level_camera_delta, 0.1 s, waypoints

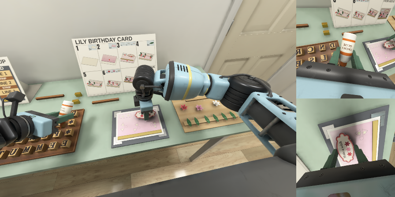R -13 449 299, 0 100 0, 18 0 -98, 51. L -322 369 235, 20 66 72, 96 0 -26, 33. Base. Head -10 49. Camera 478, 0 76 66, 100 0 0

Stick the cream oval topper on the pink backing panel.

R499509500500500500498 L501500500499500500491 B500501500 E501500
